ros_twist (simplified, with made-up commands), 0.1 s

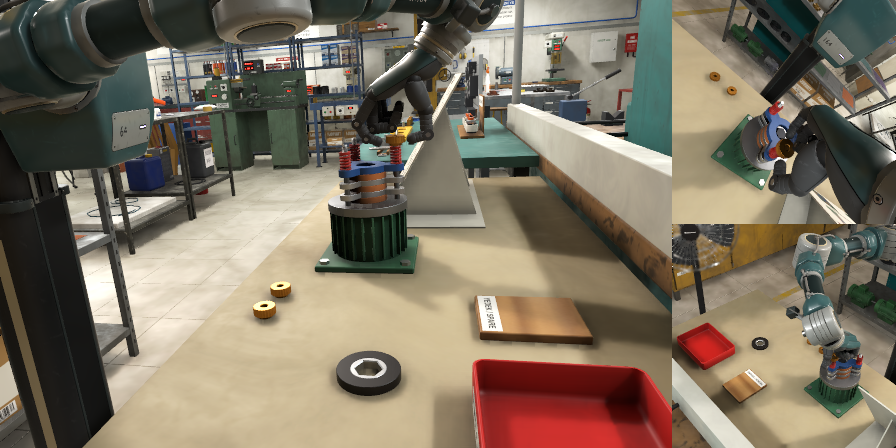R 530 -58 167, -1 1 -100, -100 6 1, 20, tips 17 22 106, 17 71 107, 6 43 74, -10 40 66, -22 39 60. Base. Camera 484 -772 264, -6 96 -28, 100 5 -7

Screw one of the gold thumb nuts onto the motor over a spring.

twist: {linear: {x: -0.007, y: -0.007, z: 0.006}, angular: {x: -0.03, y: 0.00, z: 1.98}}
gripper: {position: 0.015}
thumb: {thumb_x: 0.000, thumb_y: 0.025, thumb_z: 0.000}
index: {index_x: 0.000, index_y: -0.025, index_z: 0.000}
middle: {middle_x: 0.000, middle_y: 0.000, middle_z: 0.000}
ring: {ring_x: 0.000, ring_y: 0.000, ring_z: 0.000}
little: {little_x: 0.000, little_y: 0.000, little_z: 0.000}
cmd_vel: {linear: {x: 0.000, y: 0.000}, angular: {z: 0.00}}
